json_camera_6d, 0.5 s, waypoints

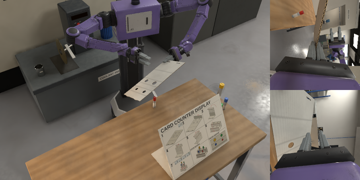R 83 -181 1611, 80 43 -42, 6 -76 -65, 30. L 206 -188 1733, -74 60 -31, -45 -78 -44, 6. Base. Camera 2127, -2 -72 -69
{"right": {"position": [0.083, -0.181, 1.611], "rotation": [0.603, -0.489, 0.630, 0.065, -0.757, -0.650], "gripper": 0.030}, "left": {"position": [0.206, -0.188, 1.733], "rotation": [0.503, 0.182, -0.845, -0.453, -0.777, -0.437], "gripper": 0.006}, "base": [0.000, 0.000, 0.000]}

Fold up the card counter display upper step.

{"right": {"position": [0.085, -0.163, 1.639], "rotation": [0.736, -0.462, 0.495, 0.004, -0.728, -0.685], "gripper": 0.030}, "left": {"position": [0.231, -0.205, 1.744], "rotation": [0.753, 0.350, -0.557, -0.135, -0.747, -0.651], "gripper": 0.000}, "base": [0.000, 0.000, 0.001]}
